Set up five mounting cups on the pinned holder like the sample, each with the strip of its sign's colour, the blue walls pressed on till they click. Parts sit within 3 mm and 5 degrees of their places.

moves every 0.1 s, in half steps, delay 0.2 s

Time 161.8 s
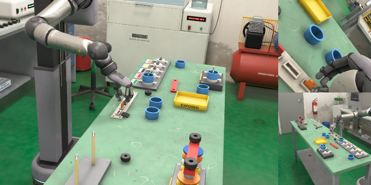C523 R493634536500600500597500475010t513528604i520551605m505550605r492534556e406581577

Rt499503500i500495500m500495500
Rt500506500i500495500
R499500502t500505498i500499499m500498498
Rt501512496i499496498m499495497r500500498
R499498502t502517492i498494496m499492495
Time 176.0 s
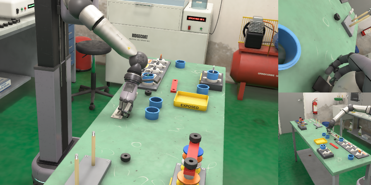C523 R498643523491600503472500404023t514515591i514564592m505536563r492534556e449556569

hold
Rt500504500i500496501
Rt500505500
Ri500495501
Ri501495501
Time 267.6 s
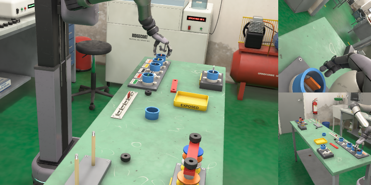C523 R539627671500600499597500475046t513509605i520568606m505568605r492534555e499541618

R491488331t500510500i500494500m500490500
R484494325t500510500i500494500m500495500
R478498324t500504500i500497500m500497500
R471498325t500500499i499498500m500499500
R466500327t500505498i499496499m500496499e364518394
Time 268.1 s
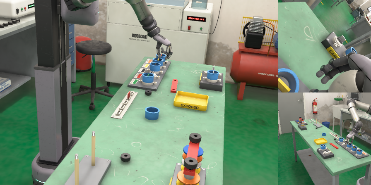C523 R538623640500600499597500475018t513523605i520555606m505554605r492534555e485535596

R458500328t500501500i500499500m500499500e356524408
R450500330t500507499i500496499m500497499e346536418
R444498338500500500500t501511497i499494498m500496498r500500498
R446500369t500500501i500501500m500501500r500500501
R453500399r500500501
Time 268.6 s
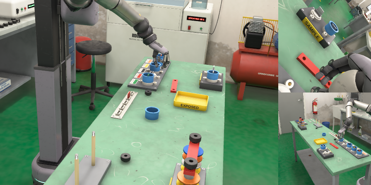C523 R531622605500600499597500475011t513528604i520551605m505551605r492534555e459538575

R461500423
R466500435e399612486
R467500438500498500500e391674502
R452502428e385702526
R434502410e388678546
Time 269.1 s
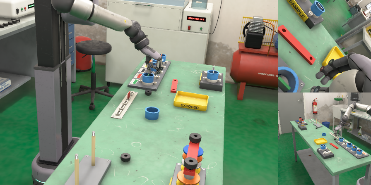C523 R522622585500600499597499474013t513527605i520552605m505552605r492534556e434551568

R414504392e394632558
R397502386e403592560
R399500398e416560553
R412500418e435538543
R439500448e458520528
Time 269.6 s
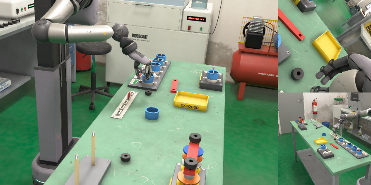C523 R508622567501600500597499475013t513527605i520552605m505553605r492534556e413582575

R465500473e478510516
hold
hold
hold
hold
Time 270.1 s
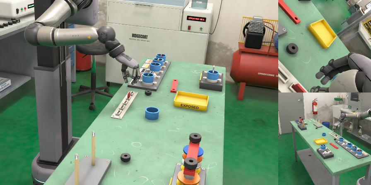C523 R498623558500600500597499475013t513527605i520552605m505553605r492534556e404587581

hold
hold
R505498503
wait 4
R500530504
R498560508
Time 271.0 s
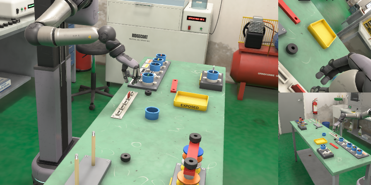C523 R499622558500600500597500475013t513527605i520552605m505553605r492534556e404587581

R496572507502502501500e496516512
R497564505t500506499i500496500m500497500
R501544503t500507499i500495500m500496500
R501530503i500495500m500496500
Rt500504500i500495500m500496500
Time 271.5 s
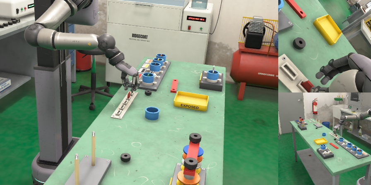C523 R498632559500600500597500475012t513527605i520552605m505552605r492534556e404589582

Rt500503500i500495500m500496500
Rt500498500i500497500m500496500
Rt500501500m501500500
Rt501508497i499496498m500498498r500500499
Rt501516494i498494497m500496497r500500497
